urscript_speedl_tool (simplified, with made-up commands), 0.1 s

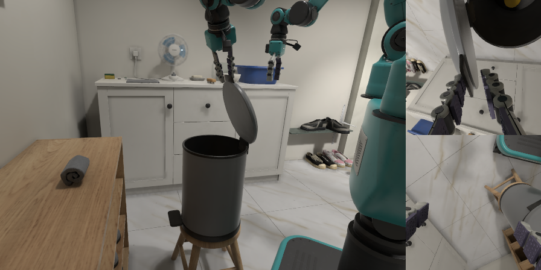R 316 65 1071, 0 100 0, -50 0 -87, 116. L 82 38 836, 23 84 50, -89 39 -24, 25. Camera 941, 1 30 95, 100 -4 0

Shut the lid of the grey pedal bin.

right: speedl(in_tool([0.000, 0.000, 0.000, 0.00, 0.00, 0.00]), a=5)
right: rq_move(0)
left: speedl(in_tool([0.004, 0.165, 0.004, 0.28, -0.29, -0.53]), a=5)
left: rq_move(201)
